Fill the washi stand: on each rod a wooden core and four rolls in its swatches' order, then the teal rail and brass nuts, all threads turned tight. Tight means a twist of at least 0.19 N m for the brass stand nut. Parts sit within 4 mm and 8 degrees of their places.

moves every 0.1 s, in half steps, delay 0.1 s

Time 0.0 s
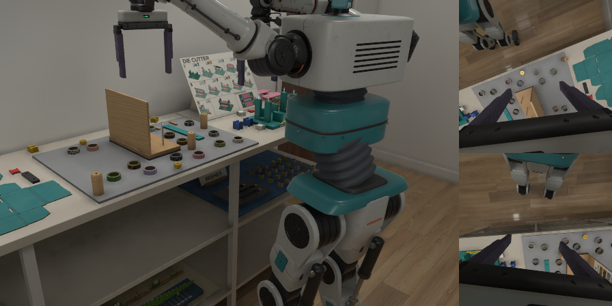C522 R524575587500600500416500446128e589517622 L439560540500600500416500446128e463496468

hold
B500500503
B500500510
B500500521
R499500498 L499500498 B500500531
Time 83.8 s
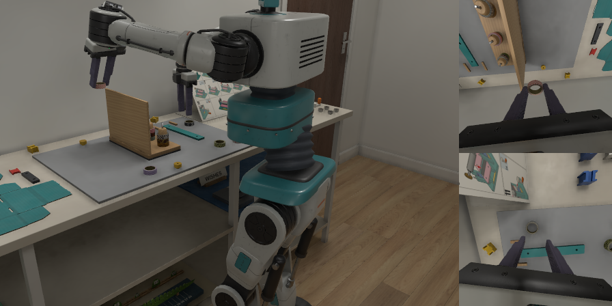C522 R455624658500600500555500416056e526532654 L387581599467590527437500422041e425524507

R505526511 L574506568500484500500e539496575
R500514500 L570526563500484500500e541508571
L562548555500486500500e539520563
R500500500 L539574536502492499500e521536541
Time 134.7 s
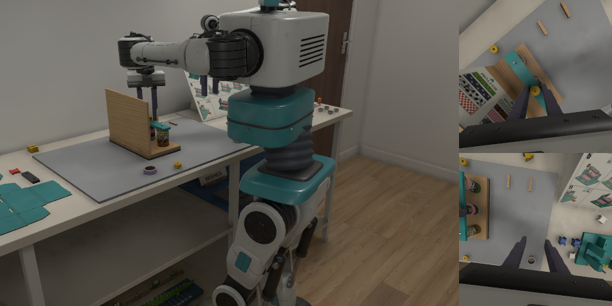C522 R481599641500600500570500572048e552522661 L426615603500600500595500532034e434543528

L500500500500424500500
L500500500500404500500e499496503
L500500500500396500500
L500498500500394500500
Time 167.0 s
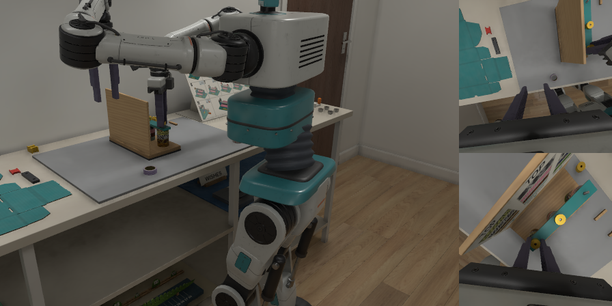C522 R441615588500600501525500597023e499529631 L411577530500600500573500568044e424529459

R503500498498602501500
R503500498498600501500
R503500498499600498500e498486494
R503500498499602498500
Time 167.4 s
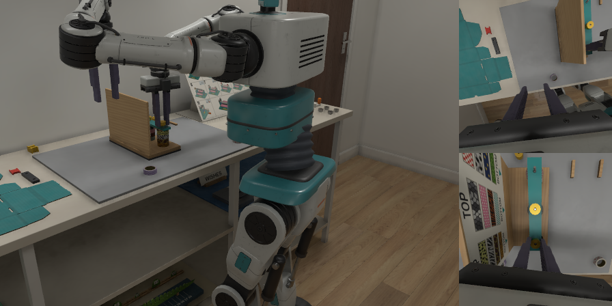C522 R441615588500600501585500552023e499527631 L411577530500600500573500568044e424529459

R503500498497602499500
R503500498497602499500
R502500499499602498500
R501500497499594498511
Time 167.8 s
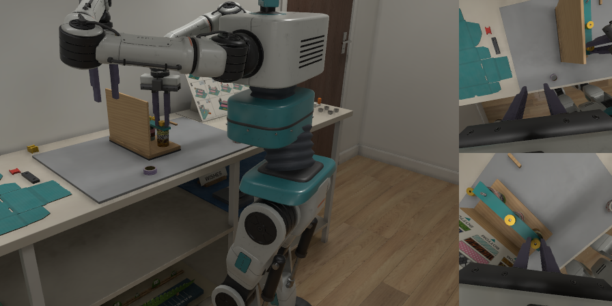C522 R441615588500600500597500476023e499524630 L411577530500600500573500568044e424529459

R501500497500556500500
R501500497500518500500
hold
hold
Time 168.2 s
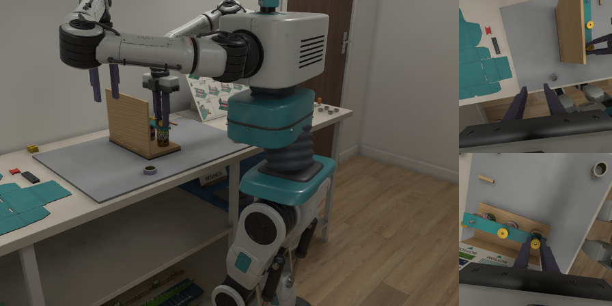C522 R441615588500600500583500444031e499523629 L412577530500600500573500568044e424529459

hold
R501500502
hold
hold
hold
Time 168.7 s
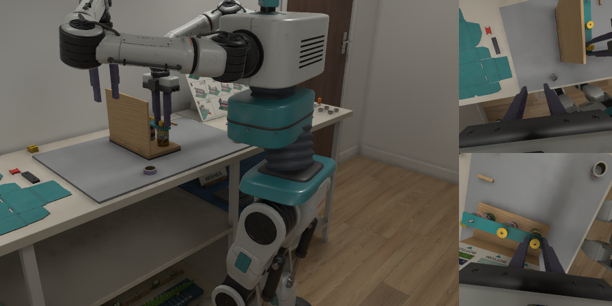C522 R441615588500600500583500445034e499523629 L412577530500600500573500568044e424529459

R500500500500458500500
R500500500500414500500
R500502500500400500500
R498500501500398500500
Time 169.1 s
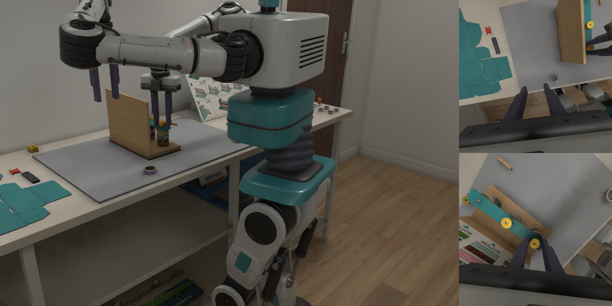C522 R441615588500600500599500483034e499524630 L412577530500600500573500568044e424529459

R498500501500398500500
R500500500500400500500e501502502
R500500500500400500500
R500500500500398500500
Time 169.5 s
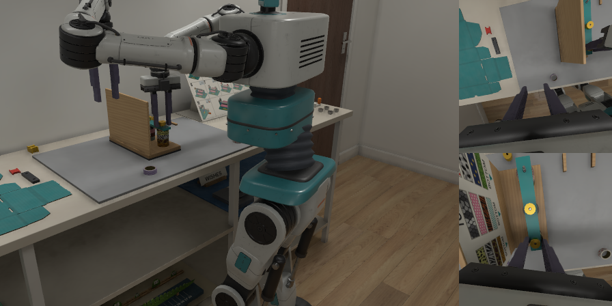C522 R441615588500600500582500557034e499527631 L412577530500600500573500568044e424529459

R500500500500398500500
R500500500501398502500
R500500500501400502500
R500500500500400500500
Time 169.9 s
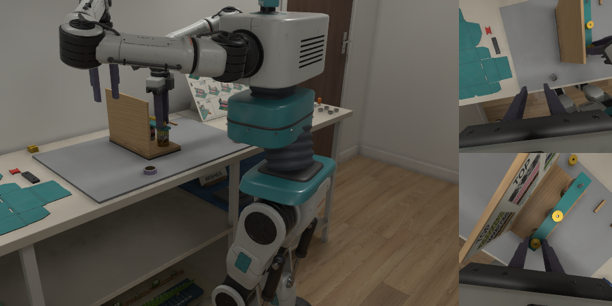C522 R441615588500600500518500598034e499529632 L412577530500600500573500568044e424529459

R500500500500398500500
R500500500500398500500
R500500500500400500500
R500500500500400500500
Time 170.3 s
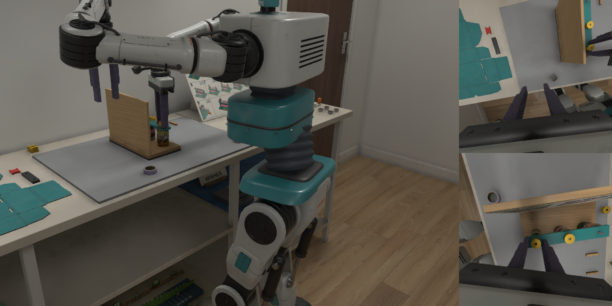C522 R441615588500600500444500583034e499531632 L412577530500600500573500568044e424529459

R500500500500398500500
R500500500500398500500
R500500500500400500500e500500500
R500500500500400500500
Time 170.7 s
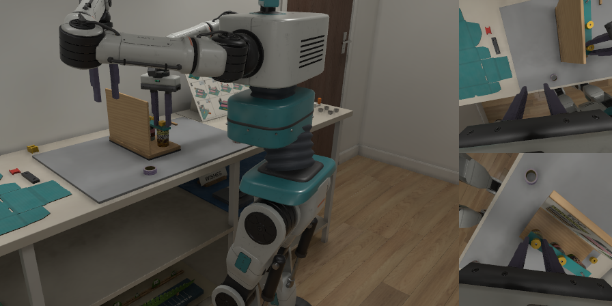C522 R441615588500600500402500519034e500533633 L412577530500600500573500568044e424529459

R500500500500398500500
R500502500500398500500
R500500500500400500500
R500500500500400500500
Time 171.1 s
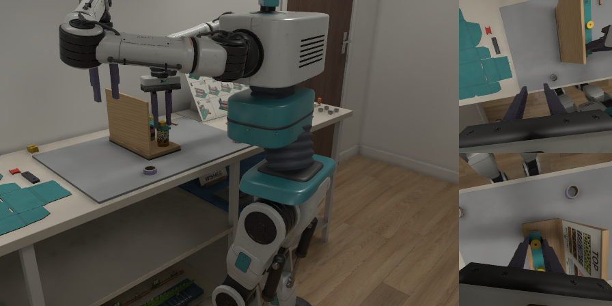C522 R441615588500600500417500445034e500534633 L412577530500600500573500568044e424529459

R500500500501398502500
R500500500501398502500
R500500500502398499500
R500500500502406499500
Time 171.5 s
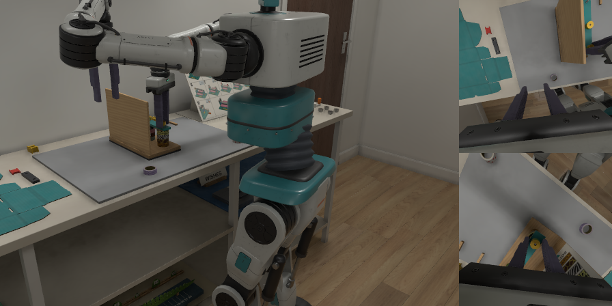C522 R441615588500600500480500402034e500535633 L412577530500600500573500568044e424529459

R500500500500442500500
hold
R500500500500498500500
R500500500500500500466
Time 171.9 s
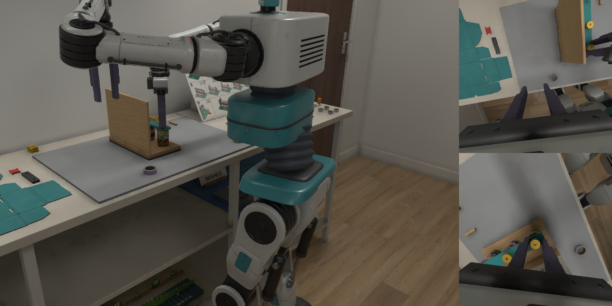C522 R441615588500600500515500401034e500536633 L412577530500600500573500568044e424529459

hold
R500500500
hold
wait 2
R499500498500508500500
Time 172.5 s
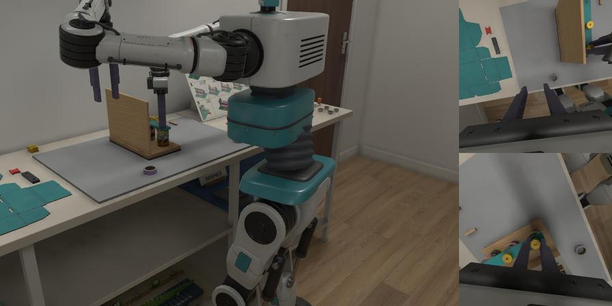C522 R441615588500600500515500401023e500536633 L412577530500600500573500568044e424529459

R499500498500544500500e498492497
R499500498500582500500
R499500498500598500500
R500500500500600500500
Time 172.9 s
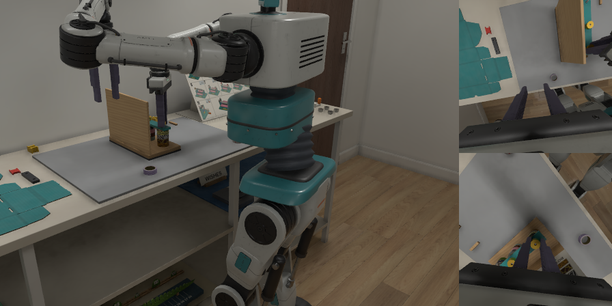C522 R441615588500600500482500402023e500535633 L412577530500600500573500568044e424529459

R500500500500600500500
R500500500500602500500
R500500500500602500500
R500500500500602500500e503490501
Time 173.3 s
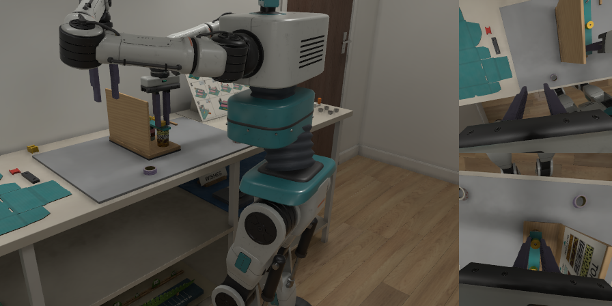C522 R441615588500600500413500450023e499534633 L412577530500600500573500568044e424529459

R500500500498602501500
R501500502500602500500
R503500501500600500500
R503500501500600500500
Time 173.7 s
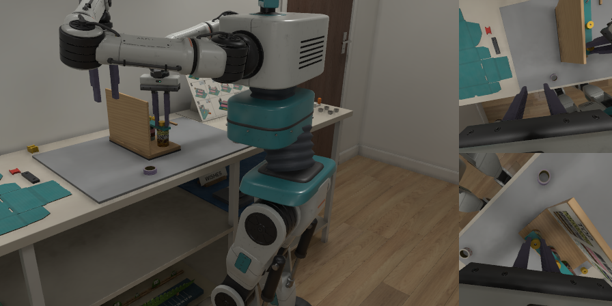C522 R441615588500600500403500526023e499532632 L411577530500600500573500568044e424529459

R503500501500602500500
R503500501500602500500
R503500501500602500500e498488497
R504500499499602498500
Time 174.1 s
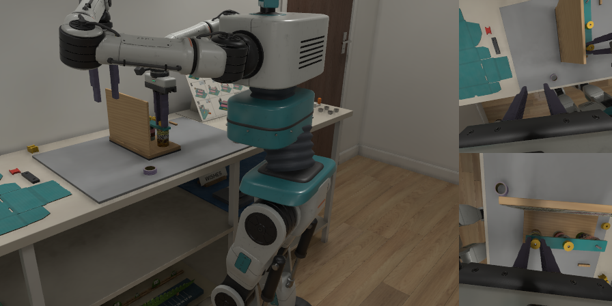C522 R440615588500600500441500581023e499532632 L411577530500600500573500568044e424529459

R504500499499600498500
R504500499500600500500
R504500499500602500500
R503500498499602498500
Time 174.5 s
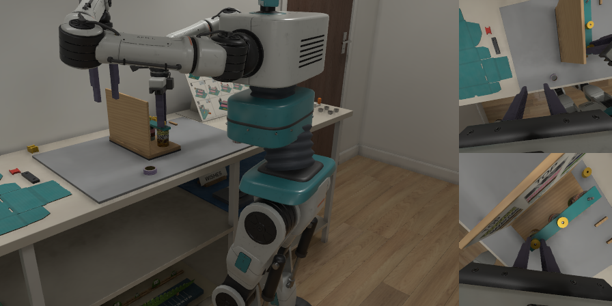C522 R440615588500600500515500599023e499530632 L411577530500600500573500568044e424529459

R503500498499600498500e499486496
R503500498499600498500
R503500498499602498500
R503500498500602500500
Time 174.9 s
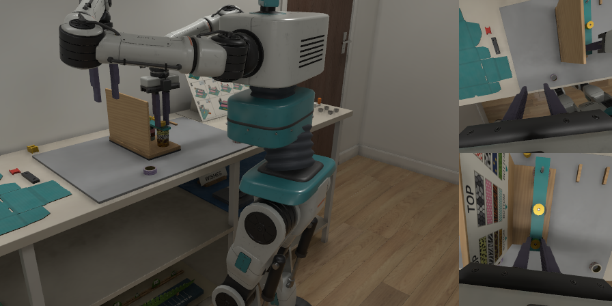C522 R441615588500600500580500560023e499527631 L412577530500600500573500568044e424529459

R502500496500600500500
R502500496498600501500
R502500496498602501500
R502500496499594498511
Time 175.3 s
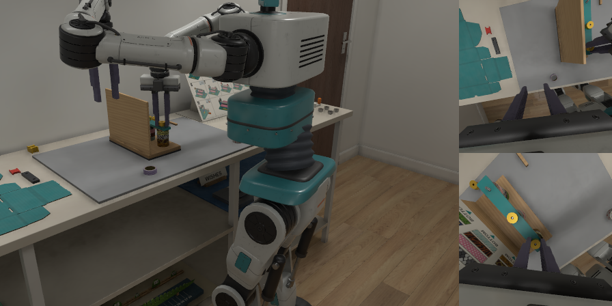C522 R441615588500600500599500486023e499525630 L412577530500600500573500568044e424529459

R501500497499558498500
hold
hold
hold
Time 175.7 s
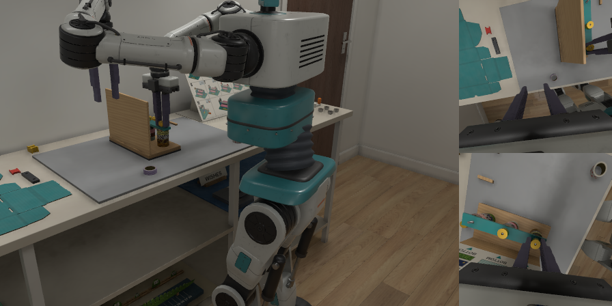C522 R441615588500600500583500444033e499524630 L412577530500600500573500568044e424529459

hold
hold
hold
R500500500500458500500
R500500500501414502500
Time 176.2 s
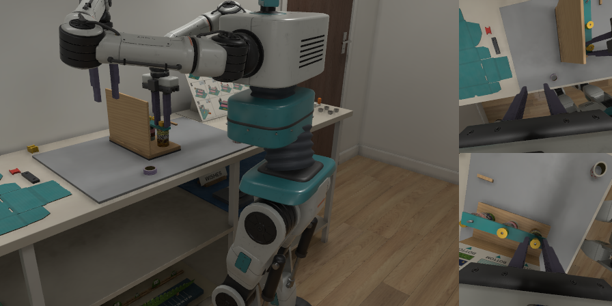C522 R441615588500600500586500448034e499524630 L412577530500600500573500568044e424529459

R500500500501400502500
R502500499500398500500
R500500500500398500500e502504503
R498500501500400500500
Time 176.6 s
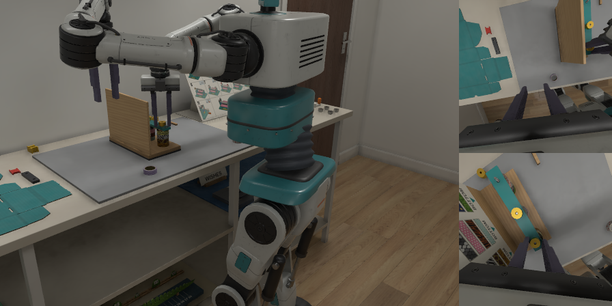C522 R441615588500600500597500522034e499526631 L412577530500600500573500568044e424529459

R500500500500400500500
R500500500500398500500
R501500502500398500500
R501500502500400500500
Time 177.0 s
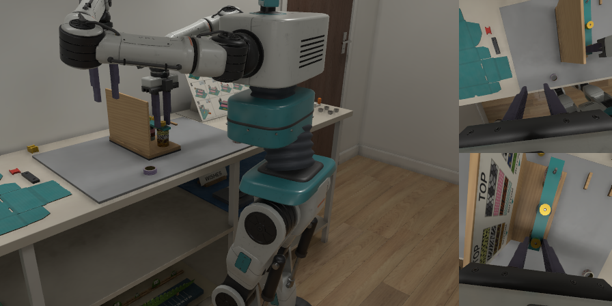C522 R441615588500600500554500584034e499528631 L412577530500600500573500568044e424529459

R500500500500398500500
R499500498500398500500
R500502500500400500500
R500500500500400500500
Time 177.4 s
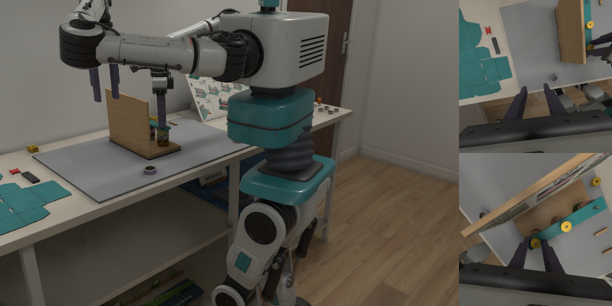C522 R441615588501600500479500598034e499531632 L412577530500600500573500568044e424529459

R500500500500398500500
R500500500500398500500
R500500500500398500500e500500500
R500500500500400500500
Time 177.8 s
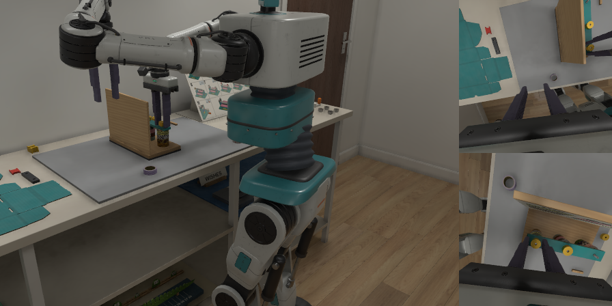C522 R441615588500600500416500555034e499532632 L412577530500600500573500568044e424529459

R499500498500400500500
R500500500500398500500
R500500500500398500500
R500500500500400500500
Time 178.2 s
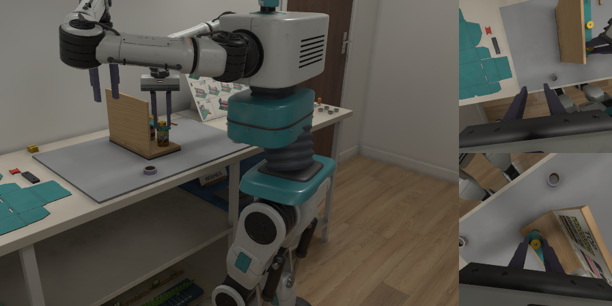C522 R441615588500600500402500480034e499533633 L412577530500600500573500568044e424529459

R500500500500400500500
R500500500500398500500
R500500500500398500500
R501500502500400500500
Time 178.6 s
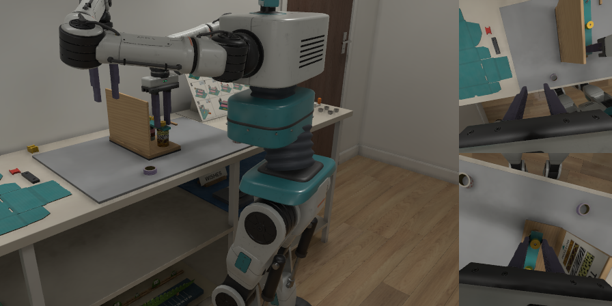C522 R441615588500600500444500417034e500535633 L412577530500600500573500568044e424529459

R501500502500400500500e500496500
R500500500500406500500
R499500498500442500500
R500500500500480500500
